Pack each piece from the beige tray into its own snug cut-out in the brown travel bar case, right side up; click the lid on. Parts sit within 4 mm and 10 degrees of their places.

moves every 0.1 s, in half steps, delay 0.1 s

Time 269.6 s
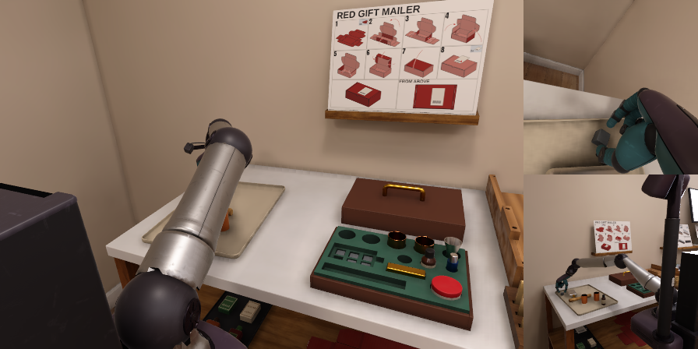C523 R443622528500600500441500581014t515526625i515567625m506544574r490541566l479539560e478558422

R502510498t500505500
Rt500505500i500496500
Rt500505500
Rt500501500i499500500
Rt500504498i500496499m500500499r500500499
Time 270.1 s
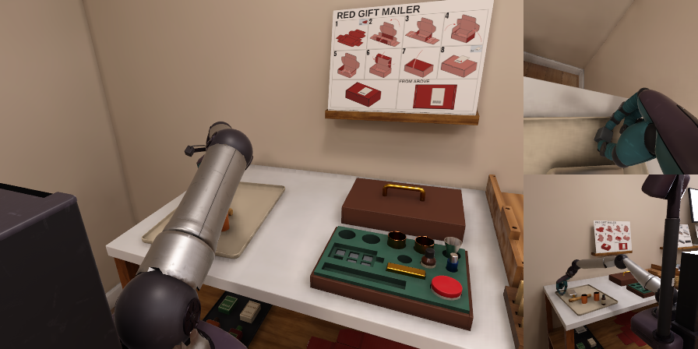C523 R443623528500600500441500581007t515532625i515564626m506544574r490541566l479539560e478558422

Rt500509497i501492498m500500497r500500497l500500498
Rt501511496i502489496l501500497
Ri502490497m500500497r500500497
Rt501511497i502489497m500500497r500500497l501501497
R501490496i501490497m500500497
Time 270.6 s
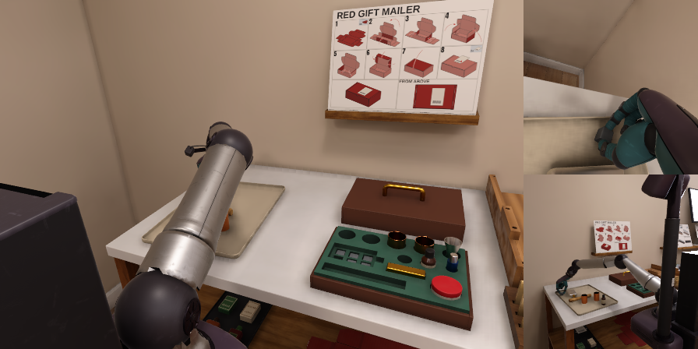C523 R443624528500600500441500581006t515533624i516563625m506544570r490540562l479539556e478558422

R501478496m500500497r500500497l500500498
R503456495500498502500m500500497r500500497l500500498
R506430491
R517410476500494500500m500500497r500501497l500501498
R535406452500492500500
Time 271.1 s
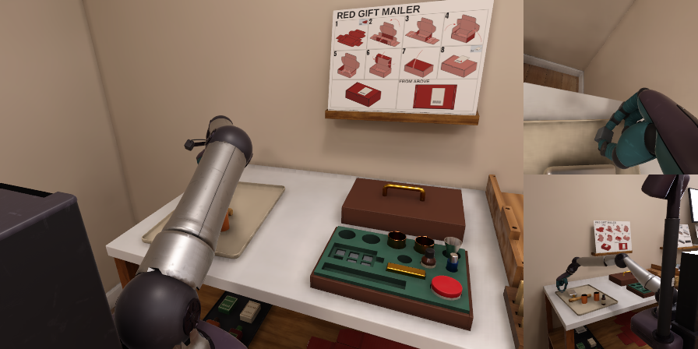C523 R444615527499600500440499580006t515533624i515563625m506544566r491541558l479540553e479554420

R556416427500488500500m500500497l500501498
R574434405500488500500m500501498r499501499
R584454391500488500500e592432410
R590472383500486500500e592440403
R592484381500486500500e588450400
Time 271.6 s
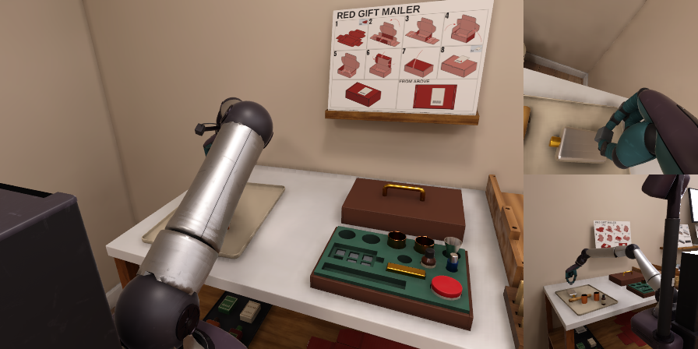C523 R457602510500600501434499575006t515533624i515563625m506545563r490542556l478541551e494540405

R594490381498486500500e579458400
R593494379498486500500
R593496379498486500500
R593496379498486500500
R593496379498486500500
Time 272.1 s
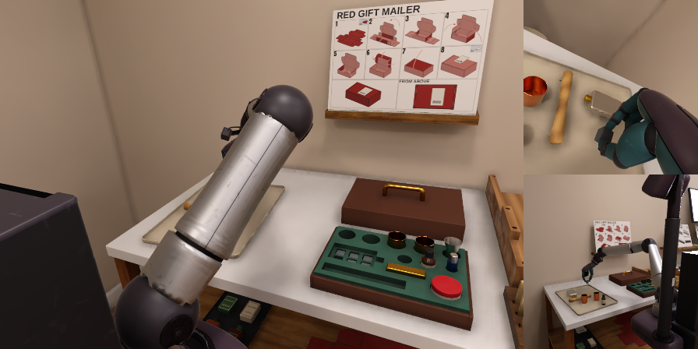C523 R476601487500600501427500569006t515533624i515563625m506545563r490542556l478541551e508532384

R594496381500486500500
R594496381500486502500
R594496381500486502500
R594496381498486500500
R594496381498486500500
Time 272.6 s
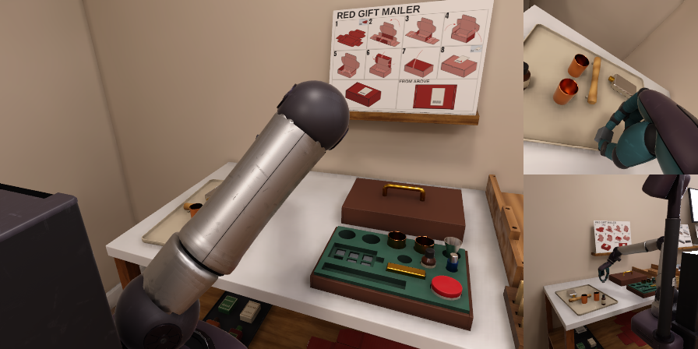C523 R495600463500600501421499562006t515533624i515563625m506545563r490542556l478541551e516529363

R592496381498486500500
R592496381498486500500e521506406
R594496381498486500500
R594496381498486500500
R594498381500488500500
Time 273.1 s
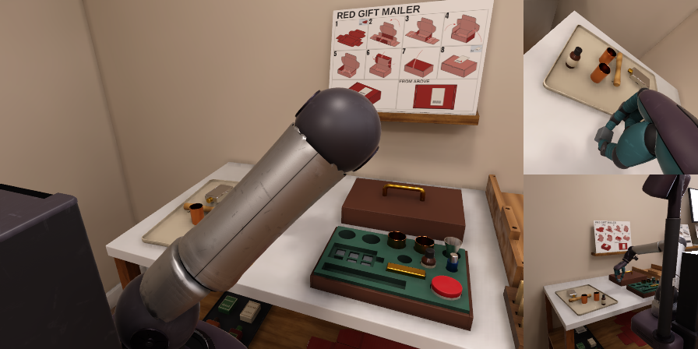C523 R513600440500600501416500554006t515533624i515563625m506545563r490542556l478541551e520529344

R592504381500488500500
R590510381500488500500
R584522391498486500500
R573534407498488500500
R555546429498490500500
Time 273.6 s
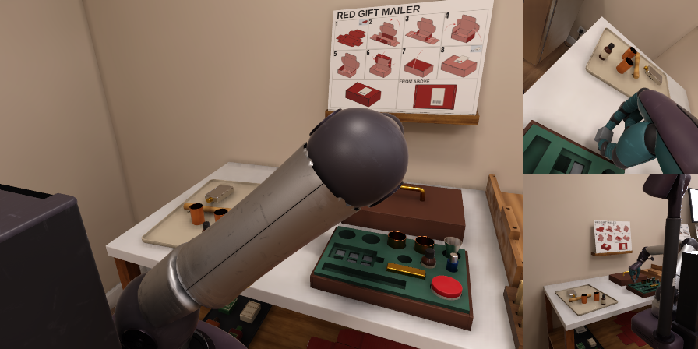C523 R531603417500600501412499547006t515533624i515563625m506545563r490542556l478541551e522532330

R532552457
R516548476
R504536491
hold
R498510498
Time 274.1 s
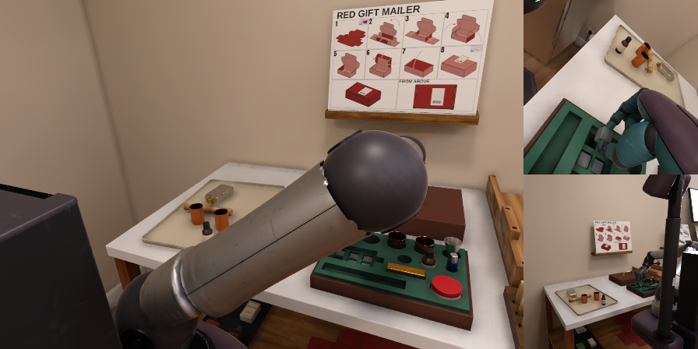C523 R535611412499600500410499544006t515533624i515563625m506545563r490542556l478541551e524536327

R498502500
hold
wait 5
R496498499
hold
hold
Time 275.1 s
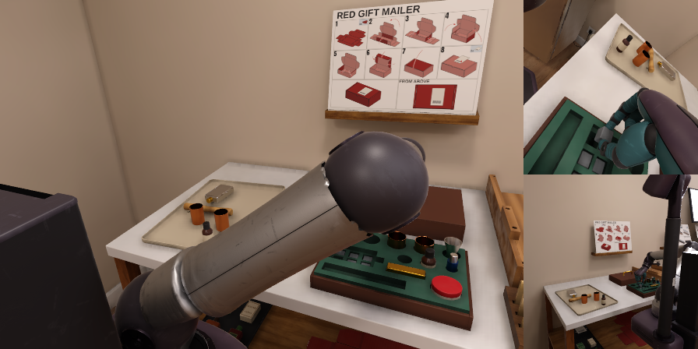C523 R535612412499600500410499544006t515533624i515563625m506545563r490542556l478541551e524536327

hold
hold
R502508498504500507500
R504518497507500513500
R507526494510500518500
R507528494512498520500
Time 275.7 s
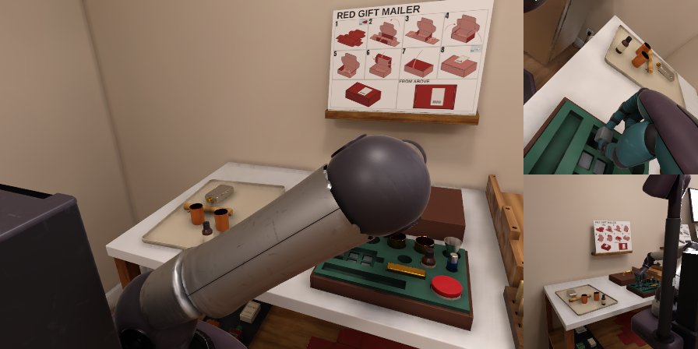C523 R535613412495600502411495544006t515533624i515563625m506545563r490542556l478541551e527540326

R505524495510500516500
R502520498507500513500
R500514498
R500512498
hold
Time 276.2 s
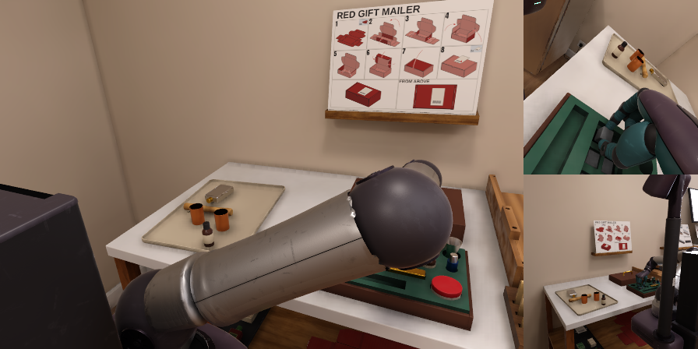C523 R536618412486599507411484544006t515533624i515563625m506545563r490542556l478541551e530546325

hold
hold
hold
R496496501496500491500
R492494502492500483500t500508498i501492498r500501499
R492494502492500483500t500503499i500497499r500501500
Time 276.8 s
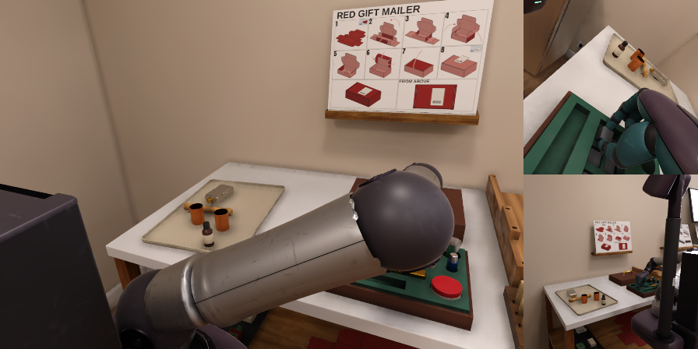C523 R536618412487599506411486544006t515533624i515563625m506545563r490542556l478541551e530544326

Rt500499500i500501500r500499500
Rt500497500i500503500r500499500
hold
hold
Rt500495500i500503500m500500502r500500502l500499501
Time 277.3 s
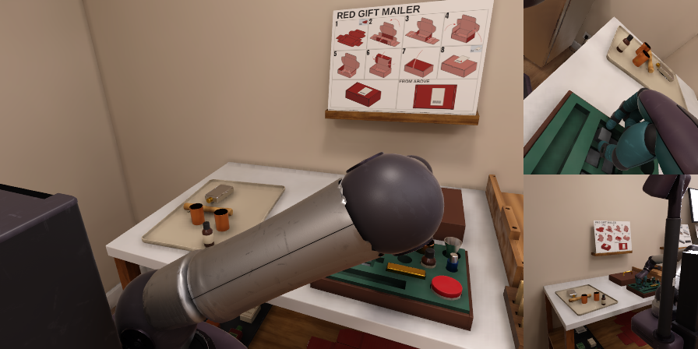C523 R536618412493600504411492544010t515530624i515566625m506545563r490541556l478541551e528542326

R498494498t500495500i500504500m500498504l500499503
R498492498m500498507r500499506l501498504
Rt500498500i499504501m500500505r500499504l501499505
Rm500500503
Ri500499500m500500502r500500502l500500503
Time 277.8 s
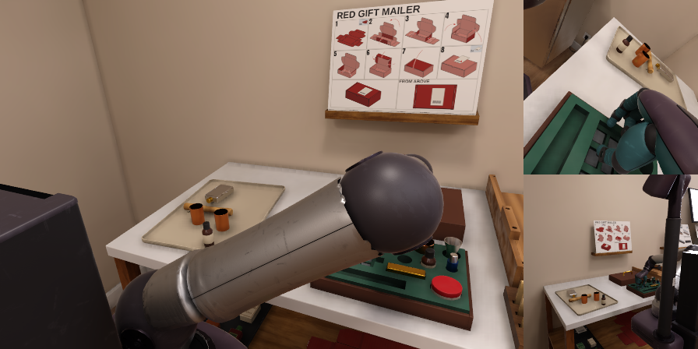C523 R536617412493600504411492544017t515525624i515571626m506544569r490540562l479539556e528542326

R498498500m500500502r500500502
Rm500500502r500500502l500500502
Rm500500502r500500502
R498492498m500500502r500500502
R498480498500500498500m500500502r500500502
R494460501499502496500m500500502e487484497
R487438507497508496500
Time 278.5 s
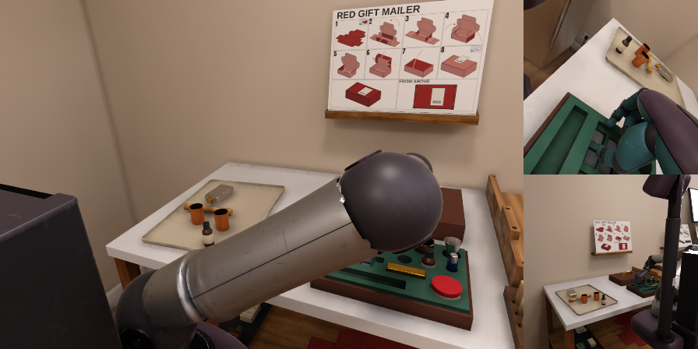C523 R536615412494600503411493544016t515525624i515570625m506543573r490540566l478539559e527540326

R467426519497516496500t500488500i500511500
R442426534497524496500
R415438552497528496500
R397454564498532498500
R386470573500534498500
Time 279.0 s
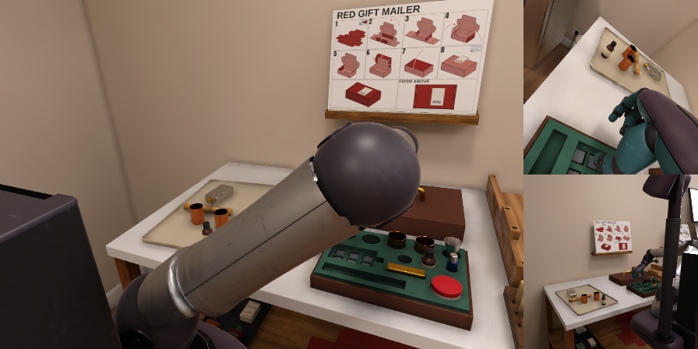C523 R527602418497600502417496555033t515513624i515580625m506543574r490540566l479539559e518530327

R381482576500536498500
R379488576500538498500
R379494576498538498500
R379496576498538498500
R379496576498536498500
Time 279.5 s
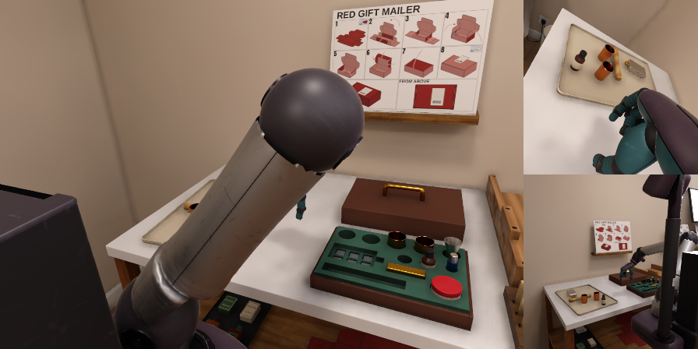C523 R504599433498600501433498574034t515513624i515581625m506543574r490540566l479539559e506518335

R379496576500536498500
R379496578502536498500
R379496578502538500500
R379496578502538500500
R381496576502538500500
